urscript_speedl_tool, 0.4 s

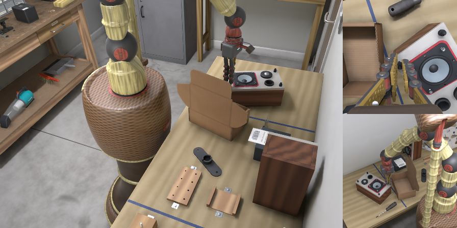R 206 780 1107, -1 100 0, 60 1 80, 8. Base. Camera 935, -5 66 75, 100 7 0

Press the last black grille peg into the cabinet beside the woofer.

speedl(in_tool([-0.002, -0.004, 0.001, 0.00, 0.00, 0.00]), a=5)
rq_move(243)
set_base([0.000, 0.000, 0.000])
